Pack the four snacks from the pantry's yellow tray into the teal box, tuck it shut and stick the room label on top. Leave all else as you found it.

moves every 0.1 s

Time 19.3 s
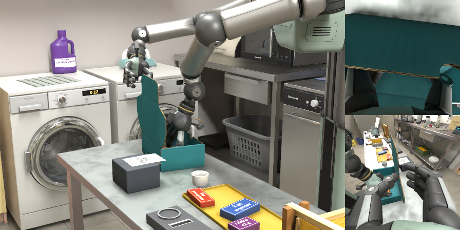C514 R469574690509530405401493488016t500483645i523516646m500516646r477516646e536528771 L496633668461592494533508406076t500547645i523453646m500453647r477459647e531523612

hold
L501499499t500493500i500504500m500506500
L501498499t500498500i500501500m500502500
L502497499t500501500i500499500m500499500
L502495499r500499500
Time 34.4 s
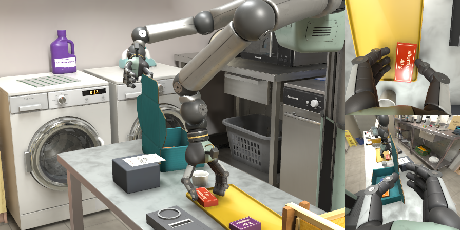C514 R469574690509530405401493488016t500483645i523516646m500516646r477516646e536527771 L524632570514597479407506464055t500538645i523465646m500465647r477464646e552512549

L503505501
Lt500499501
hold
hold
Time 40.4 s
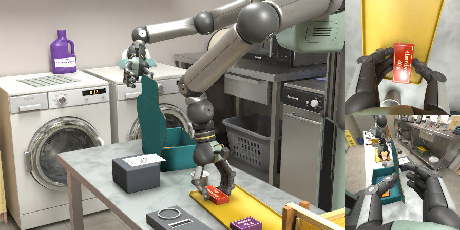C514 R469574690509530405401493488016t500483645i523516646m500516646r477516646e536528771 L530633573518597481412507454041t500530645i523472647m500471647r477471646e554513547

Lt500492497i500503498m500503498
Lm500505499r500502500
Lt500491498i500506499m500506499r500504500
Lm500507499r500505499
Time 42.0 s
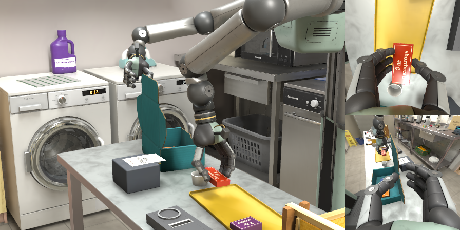C514 R469574690509530405401493488016t500483645i523516646m500516646r477516646e536528771 L530619573517597481412506454040t500529645i523475646m500471647r477471646e557506543

hold
hold
hold
L502500500
hold
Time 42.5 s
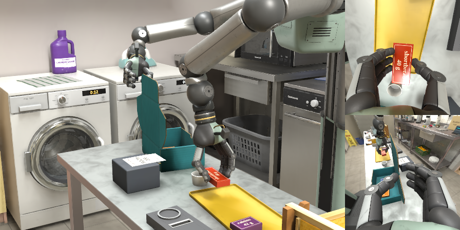C514 R469574690509530405401493488016t500483645i523516646m500516646r477516646e536528771 L530620573517597481412507454040t500529645i523475646m500471647r477471646e557506543

L501500500
hold
hold
L498496514500508500500e489497510
L495493530500517500500e480495519
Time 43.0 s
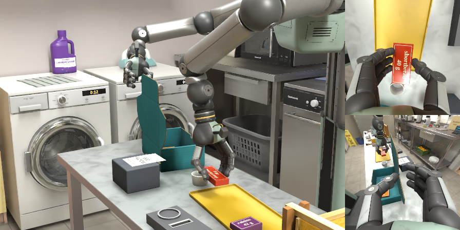C514 R469574690509530405401493488016t500483645i523516646m500516646r477516646e536528771 L529619576516597480408507461040t500529645i523475646m500471647r477471646e555506545

L493489543500525500500e473496528
L492488550500529500500e471496533
L491487553500531500500e470497539
L491487554500532501500e469490546
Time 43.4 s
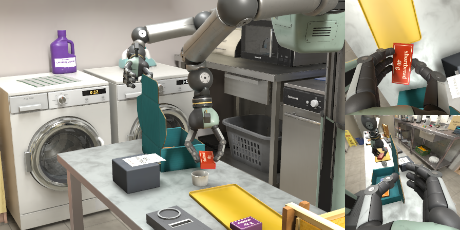C514 R469574690509530405401493488016t500483645i523516646m500516646r477516646e536528771 L525614598506597475400507504040t500529645i523475646m500471647r477471646e543503558

L491489551500530501500e471483549
L490489552500531500500
L489490552500532500500
L487491551501531500500
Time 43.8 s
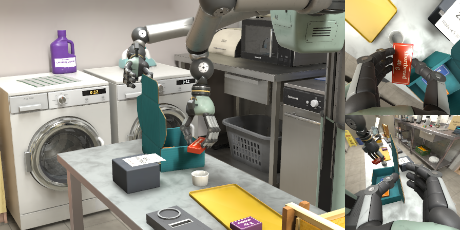C514 R469574690509530405401493488016t500483645i523516646m500516646r477516646e536528771 L520610621493597475413506549040t500529645i523475646m500471647r477471646e533498578

L483494551501532500500t500493498m500507498r500503500
L481496549500532500500t500492498i500500501m500508498r500504500
L480498549500532500500e493494539
L480501545501530500500t500491498i500502500m500509498r500505499e495498534
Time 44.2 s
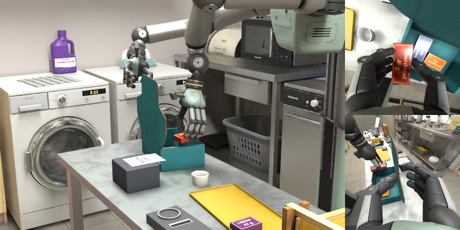C514 R469574690509530405401493488016t500483645i523516646m500516646r477516646e537528771 L510609643483597481446507584039t500528645i523475647m500471647r477471647e528496596

Re498497496 L481513537501525500500e497513526
L483525525500518501500i500501500e499523519
L488535511500510501500e500525513
L493536501
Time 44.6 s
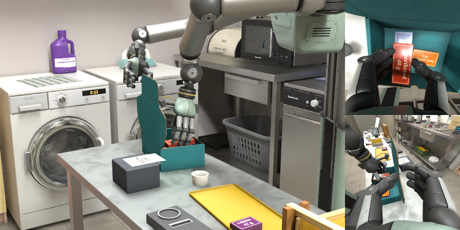C514 R469574690509530405401493488016t500483645i523516646m500516646r477516646e536528771 L503621653479597485467507594039t500528645i523475646m500471647r477472646e528503606

L497530497
L500519498501500500500
L502510498t500493498m500508498r500503499
Lt500494499i500499501m500507498
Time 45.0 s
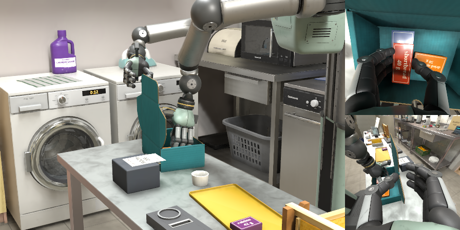C514 R469574690509530405401493488016t500483645i523516646m500516646r477516646e537528772 L503628652478597485467507594039t500529645i523475646m500472647r477472646e528510608

Lt500493498i500500501
Lt500492498m500508498
Lt500494499m500506499
L501500499t500498500i500500501m500502500r500501500
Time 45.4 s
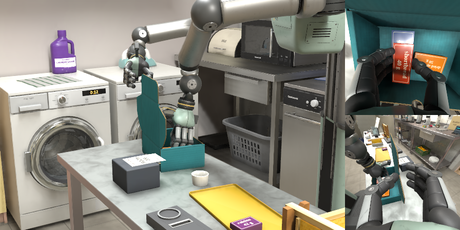C514 R469574690509530405401493488016t500483645i523516646m500516646r477516646e536528771 L503628652478596485467507594040t500529645i523475646m500471647r477472646e528510608

L501499499t500501500i500499500m500499500r500499500
L501498499
L502496498t500501500m500499500r500499500
L503486499t500501500i500498500m500499500r500499500
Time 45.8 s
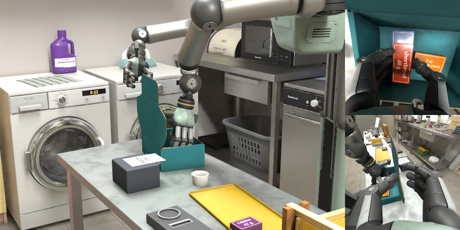C514 R469574690509530405401493488016t500483645i523516646m500516646r477516646e537528772 L503627652479597486467507594043t500530645i523474646m500470647r477470646e528509608

L505474500t500503500i500496500m500497500r500497500
L513462499501498501500t500507500i500491501m500494500r500493500
L520458495502494502500m500495500r500495500
L521470478504483504500
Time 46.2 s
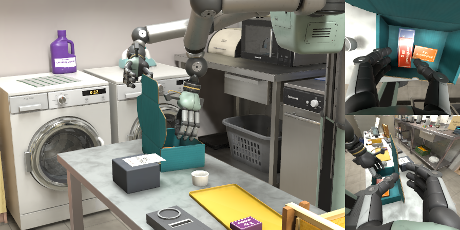C514 R469574690509529405401493488016t500483645i523516646m500516646r477516646e537528772 L509611651477596487460503592053t500536645i523467647m500465647r477465646e528500602

L520487461507472506500t500502500i500497500
L518497452509466507500
L516501451509466507500
L516503450509466507500
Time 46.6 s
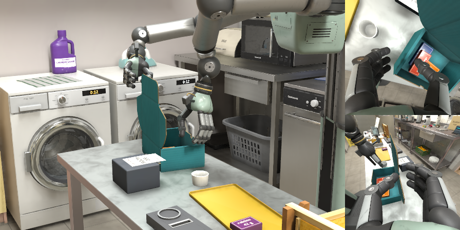C514 R469574690509530405401493488016t500483645i523516646m500516646r477516646e537528772 L516610631474596487422487561054t500537645i523465647m500465647r477465646e531500582

L516503450510465507500e521505448
L516502452510466507500e524503449
L516502451511466508500e531503448
L516503451511466507500
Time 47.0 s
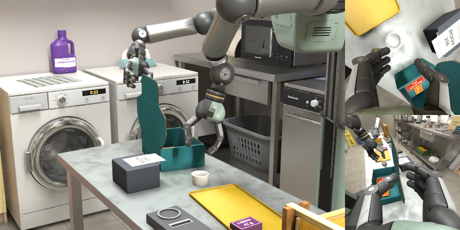C514 R469574690509529405401493488016t500483645i523516646m500516646r477516646e536528771 L522611609470594488405471511054t500537645i523465647m500465647r477465646e542502560

L515502451511466507500
L516502452511467507500
L516502451512467507500e564510447
L516502451513467507500e573510453
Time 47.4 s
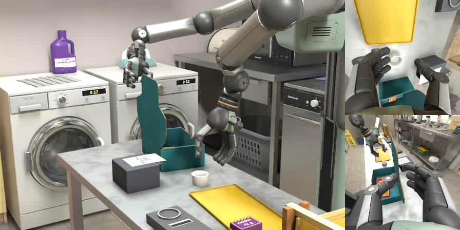C514 R469574690509530405401493488016t500483645i523516646m500516646r477516646e536527771 L528612588466593488416465458054t500537645i523465647m500465647r477465646e565505537

L516502450513466507500
L515502452512468507500
L515502453513468507500
L516502452514467508500
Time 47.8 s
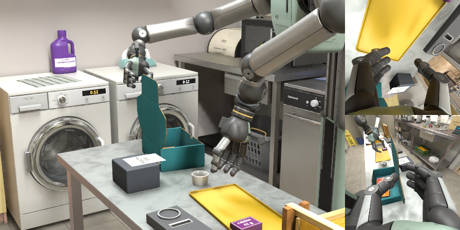C514 R469574690509530405401493488016t500483645i523516646m500516646r477516646e536528771 L535614567462592489452470418054t500537645i523465647m500464647r477465646e597505523

L516502452514467508500
L516502452514468507500
L515502453515469507500
L515502451515468507500
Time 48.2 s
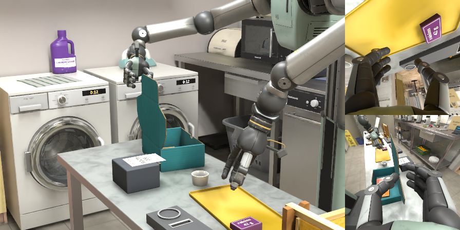C514 R469574690509530405401493488016t500483645i523516646m500516646r477516646e536528771 L541615545458590489500488401054t500537645i523465647m500464647r477465646e621502521

L515502453515468506500e534495504
L515503453515468506500
L514506457514471507500
L511514470510480505500
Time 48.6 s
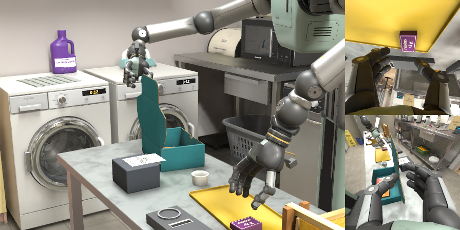C514 R469574690509530405401493488016t500483645i523516646m500516646r477516646e536527771 L547617526454588489543511411054t500537645i523465647m500464647r477465646e634500523

L505519487505491502500e484500496
L501514497e482500496
hold
L501499501
